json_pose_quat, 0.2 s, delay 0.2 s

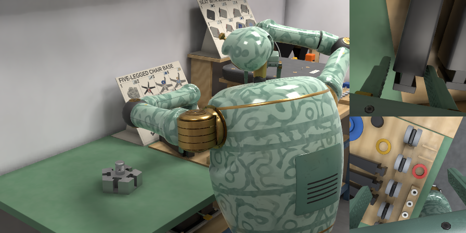R 477 -330 273, 18 -15 -97, -64 -77 0, 110. L 528 -15 43, 0 1 -100, -4 -100 -1, 49. Base. Camera -883 977 758, 79 -52 -32, -55 -83 0
{"right": {"position": [0.477, -0.330, 0.273], "rotation": [0.038, 0.934, -0.338, 0.109], "gripper": 0.110}, "left": {"position": [0.528, -0.015, 0.043], "rotation": [0.003, -1.000, 0.019, -0.001], "gripper": 0.049}, "base": [0.000, 0.000, 0.000]}

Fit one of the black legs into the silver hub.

{"left": {"position": [0.544, -0.015, 0.044], "rotation": [0.003, -1.000, 0.019, -0.002]}}
